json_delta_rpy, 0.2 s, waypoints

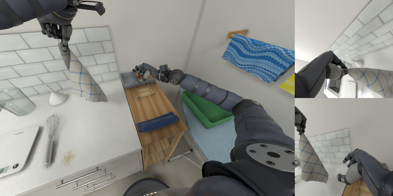R 598 -126 1121, 25 82 -52, 91 -1 42, 26, tips 15 18 124, 15 75 126, 6 44 74, -10 40 66, -22 39 60. L 640 134 1292, 3 37 -93, -87 -45 -21, 0, tips 13 -41 125, 17 -51 126, 6 -45 63, -10 -43 56, -22 -42 51. Base. Head -20 46. Camera 126 -28 1442, 66 -24 -72, -34 -94 0

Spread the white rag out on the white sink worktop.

{"right": {"position": {"x": -0.3, "y": -0.1, "z": 0.1}, "thumb": {"thumb_x": -0.6, "thumb_y": -0.1, "thumb_z": 0.5}, "index": {"index_x": 0.0, "index_y": -0.2, "index_z": 0.0}, "middle": {"middle_x": 0.0, "middle_y": 0.0, "middle_z": 0.1}, "ring": {"ring_x": 0.0, "ring_y": 0.0, "ring_z": -0.4}, "little": {"little_x": 0.2, "little_y": 0.0, "little_z": 0.1}}, "left": {"position": {"x": 0.0, "y": -0.1, "z": 0.0}, "thumb": {"thumb_x": 4.4, "thumb_y": -25.2, "thumb_z": -11.0}, "index": {"index_x": 4.0, "index_y": 24.9, "index_z": -12.1}, "middle": {"middle_x": 0.0, "middle_y": 0.1, "middle_z": 0.3}, "ring": {"ring_x": 0.0, "ring_y": 0.3, "ring_z": 0.0}, "little": {"little_x": 0.7, "little_y": 0.9, "little_z": 0.7}}}
